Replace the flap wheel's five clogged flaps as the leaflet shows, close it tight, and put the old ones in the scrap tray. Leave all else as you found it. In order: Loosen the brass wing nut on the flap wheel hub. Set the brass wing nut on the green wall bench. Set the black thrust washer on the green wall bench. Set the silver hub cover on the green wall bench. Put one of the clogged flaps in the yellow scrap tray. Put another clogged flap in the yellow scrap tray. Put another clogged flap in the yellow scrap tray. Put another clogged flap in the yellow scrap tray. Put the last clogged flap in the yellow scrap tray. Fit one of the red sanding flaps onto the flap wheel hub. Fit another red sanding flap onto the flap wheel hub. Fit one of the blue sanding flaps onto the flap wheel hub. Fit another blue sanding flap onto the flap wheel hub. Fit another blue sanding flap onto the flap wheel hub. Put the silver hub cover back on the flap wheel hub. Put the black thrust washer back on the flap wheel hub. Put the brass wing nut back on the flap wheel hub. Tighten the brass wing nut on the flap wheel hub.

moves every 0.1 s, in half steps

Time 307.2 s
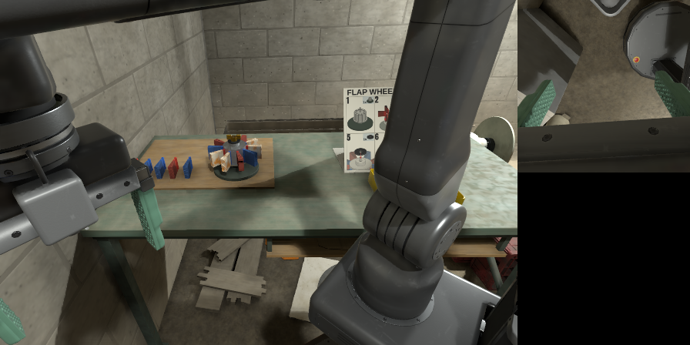C533 R461553291500600500568500573110e544476328

R501498502
hold
R501500504 B500500501
R502500506 B501500503
R500498508500502500500 B501499504
R498498509500504500500 B501499505
R499498511 B501499507
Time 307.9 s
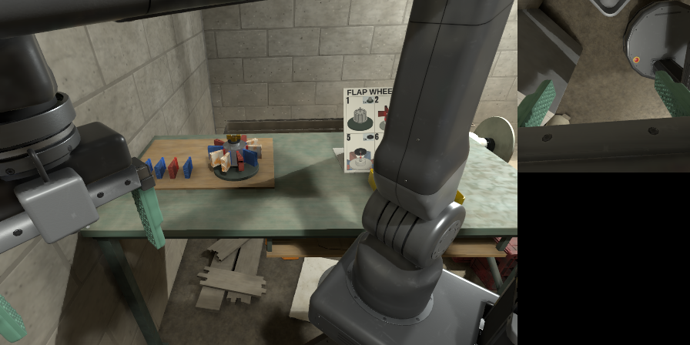C533 R461553292500600500568500573110e544476328

R499500511500504500500 B502499508
R499500511 B503499509
R498500513500504500500 B503499511
R496498516500504500500 B503499512
R497498518500506500500 B503499513
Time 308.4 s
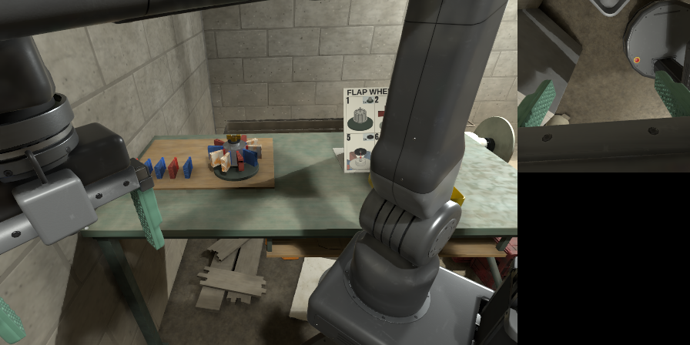C533 R461553292500600500568499573110e544476329

R497498518498506501500 B503498514
R497500518498506501500 B503498515
R497500520500506500500 B503498516
R495500520502506499500 B504498517
R494498523500508500500 B505498518
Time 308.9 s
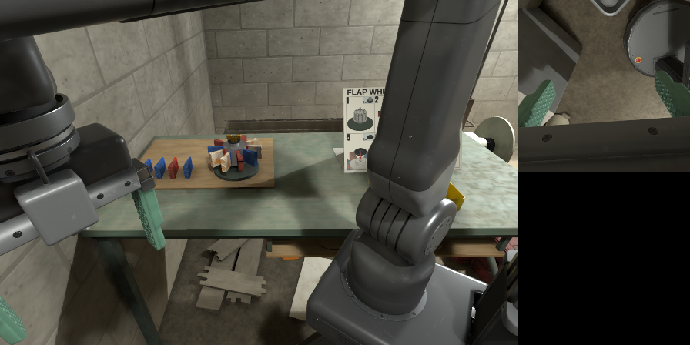C533 R461553292501600500568499573110e543476330

R495498524500508500500 B505498519
R495498524500508500500 B504498520
R495500524501508502500 B504498521
R495500526501510502500 B505497522
R493500527500510500500 B506497522
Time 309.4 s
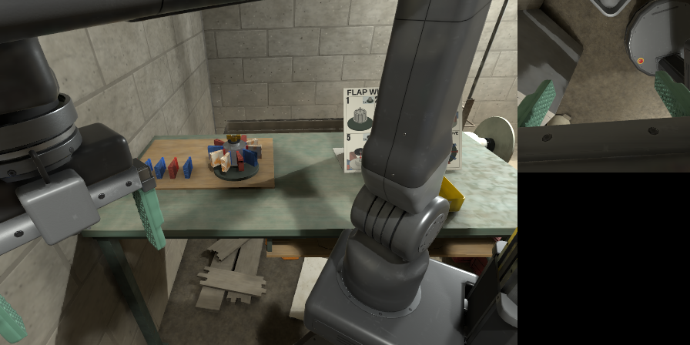C533 R461553292500600500568500573110e543475332

R494498529500510500500 B506497523
R493498527500508500500 B505498524
R493498527500508500500 B505498524
R494500529500510500500 B505497524
R492500531500510500500 B506497525
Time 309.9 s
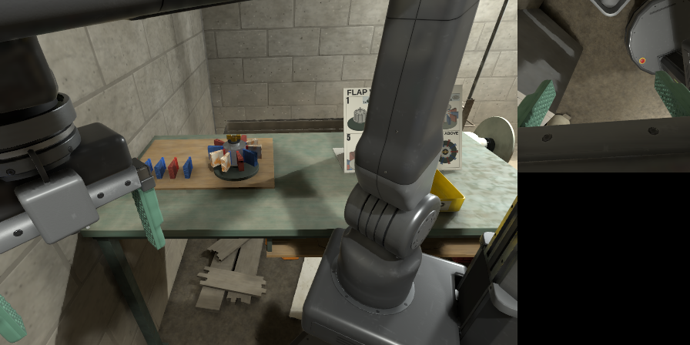C533 R461553292500600500568500573110e541475334

R492498531500510500500 B506497525
R492498529500510500500 B506497525
R494500529500510500500 B506497525
R494498529500510500500 B506497525
R492498529500510500500 B506497525
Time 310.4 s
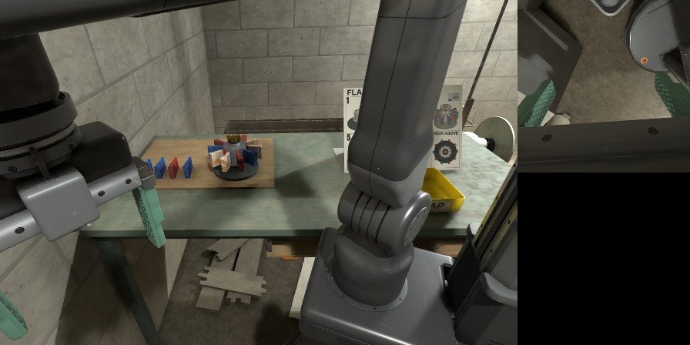C533 R461553292500600500568500573110e540475337

R492500529500512500500 B506497526
R492500529500510500500 B506498526
R492500529501510502500 B506498525
R494500529501510502500 B506497524
R494498529500510500500 B505497524
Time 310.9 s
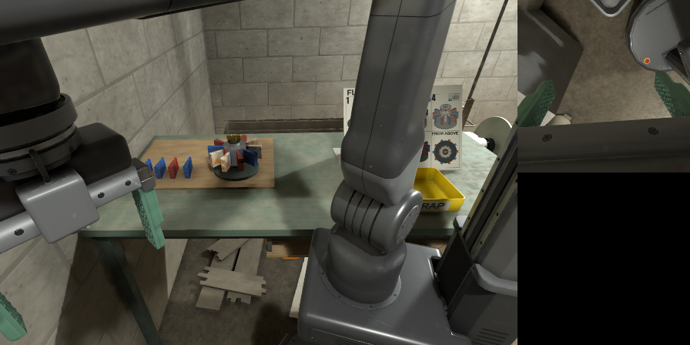C533 R461553292500600500568500573110e539475339

R494498529500510500500 B505497524
R493498527500510500500 B505497524
R493500527500508500500 B506497523
R493500527500508500500 B506498522
R493500525500508500500 B505498521
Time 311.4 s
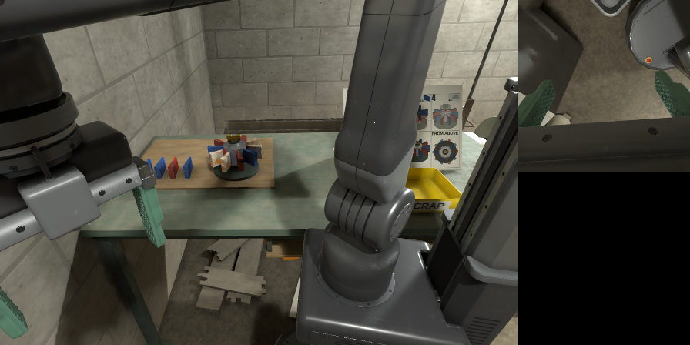C533 R461553293500600500568500573110e538474341

R494498523500508500500 B504498521
R496498522500508500500 B504498520
R494500523500508500500 B505498519
R494500523500508500500 B505498518
R494498521500508500500 B504498517
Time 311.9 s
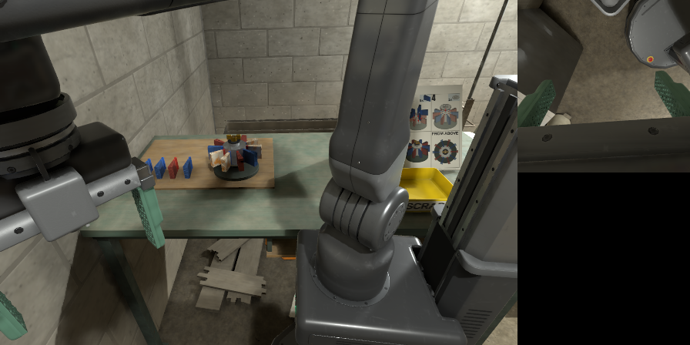C533 R461553292500600500569500573110e537474342

R495498520500506500500 B503498516
R497500518501506502500 B503498515
R497500518501506502500 B503498514
R496498516500506500500 B503498513
R496500514 B503499512
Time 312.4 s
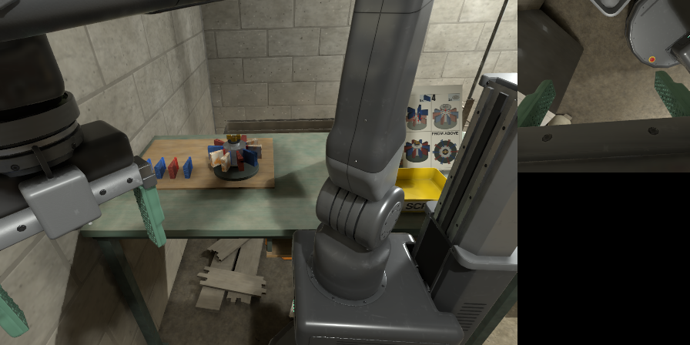C533 R461553293500600500569500573110e536474343

R497500511500504500500 B503499511
R499500511 B502499509
R499498511500504500500 B502499508
R498498509 B502499507
R498500507500502500500 B501499505
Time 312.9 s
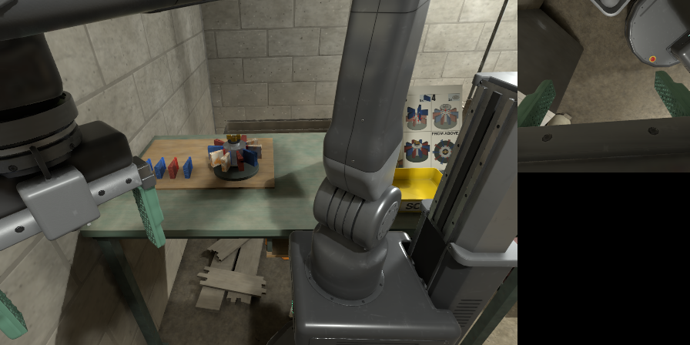C533 R461553292500600500568500573110e536474344

B501500504
R501500504
hold
hold
R501498502
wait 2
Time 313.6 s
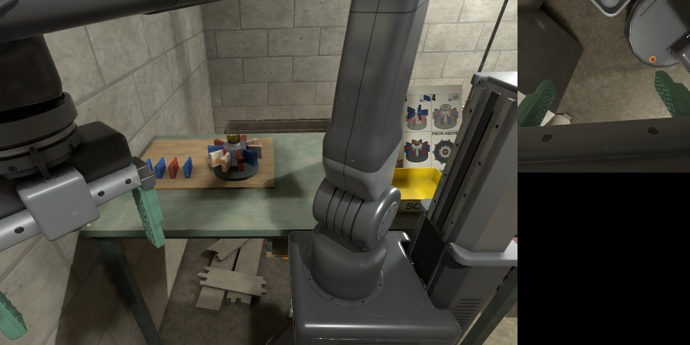C533 R461553292500600500568500573110e535474344

R501504518500504500460
R502508537500510500460
R506512563500516500460
R508518585500522500460
R509522602500528500460
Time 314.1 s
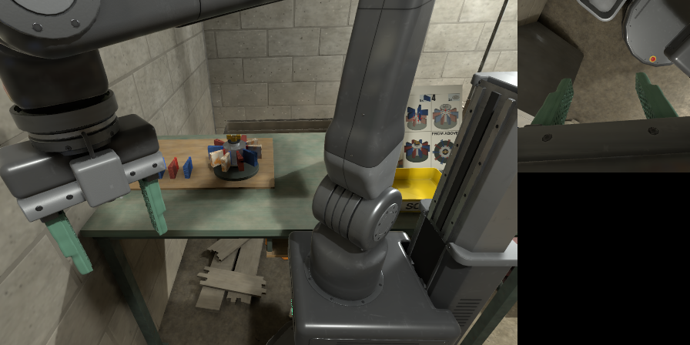C533 R462556307500600500578500563058e540474349

R509524610500530500468
R508526614502530499500
R508526614502530499500
R508526614502530499500
R508526614501532502500
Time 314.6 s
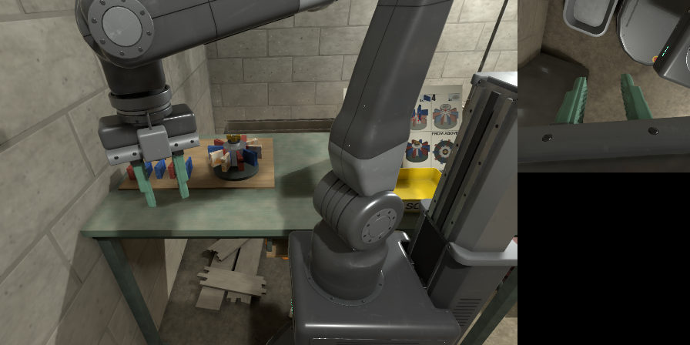C533 R464563337500600499592500539036e549474353

R508526614502532501500
R508524614502530501500
R506526615502530499500
R506526615502530499500
R506526615502530499500
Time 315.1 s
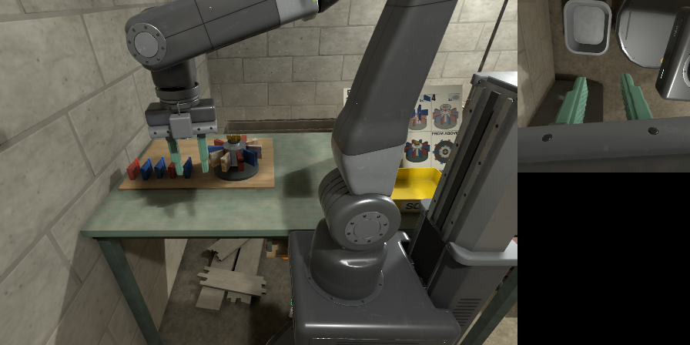C533 R467570367500600499599500512036e550474350

R508526614502530499500
R508526614504532499500
R506526615504532499500
R506526615502530501500
R506526615502530501500
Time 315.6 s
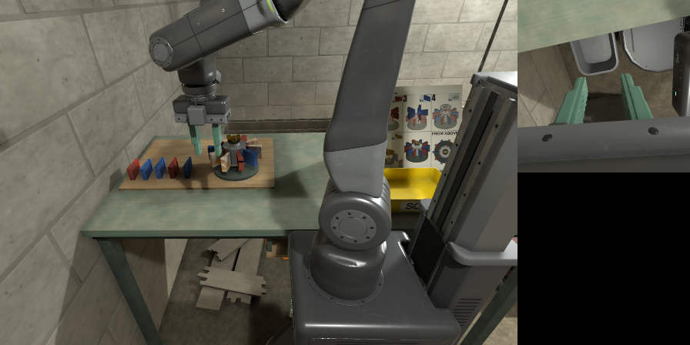C533 R469578397500600499599500483036e537474352

R506526615502530499500
R506526615502530499500
R507526617502530499500
R509526616502530499500
R508526614502532499500
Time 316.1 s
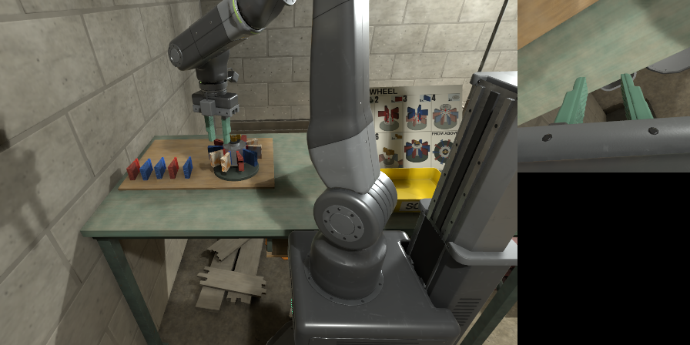C533 R471584425500600499591500459036e522477365

R508526614502532499500
R506526615504530499500
R506526613502530499500
R508526612502530499500
R509526608502530499500
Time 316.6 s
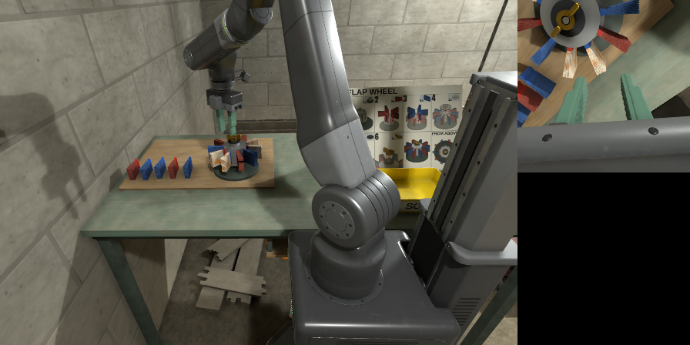C533 R473592458500600499574499433036e511484386

R507522594502526499500
R505516576502520499500
R503510553502514499500
R502506535502510499500
R501502516
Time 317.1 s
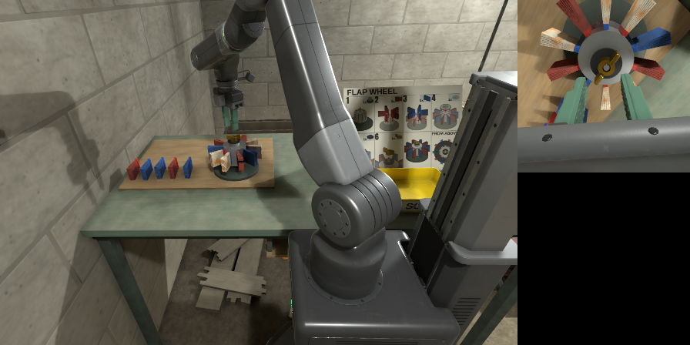C533 R474595474501600500563499422036e507492399

R502500506501502502500
hold
hold
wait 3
R501498496
hold
